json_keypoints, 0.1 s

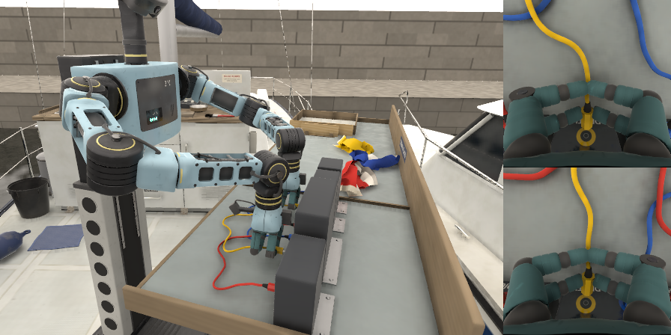R 517 -204 24, 0 0 -100, -6 100 0, 0, tips 19 -4 107, 19 6 107, -19 13 107, -19 -11 107. L 516 31 23, 2 0 -100, -4 100 0, 0, tips 19 5 107, 19 -5 106, -19 -11 107, -19 12 107. Base. Camera 687 -839 493, -29 89 -35, 95 32 1
{"right": {"points": [517.0, -204.4, 143.7, 517.9, -214.0, 23.6, 516.8, -194.0, 23.7], "thumb": [18.6, -4.3, 106.8], "index": [18.6, 6.1, 107.2], "middle": [-18.6, 12.6, 107.3], "ring": [-18.6, -11.1, 107.2]}, "left": {"points": [513.1, 30.6, 143.0, 515.6, 40.5, 23.0, 516.4, 20.5, 23.1], "thumb": [18.6, 5.2, 107.2], "index": [18.6, -5.3, 106.2], "middle": [-18.6, -11.5, 106.8], "ring": [-18.6, 12.3, 107.3]}, "base": [0.0, 0.0, 0.000]}

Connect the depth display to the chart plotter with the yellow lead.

{"right": {"points": [519.1, -204.9, 143.9, 520.0, -214.5, 23.9, 518.9, -194.5, 23.9], "thumb": [18.6, 10.4, 91.3], "index": [18.6, -15.0, 81.7], "middle": [-18.6, -11.1, 82.5], "ring": [-18.6, 11.8, 83.1]}, "left": {"points": [514.3, 29.8, 143.3, 516.7, 40.0, 23.4, 517.6, 19.7, 23.4], "thumb": [18.7, -9.9, 92.2], "index": [18.6, 15.2, 82.6], "middle": [-18.6, 10.8, 83.3], "ring": [-18.6, -10.7, 83.3]}, "base": [0.0, 0.1, 0.000]}
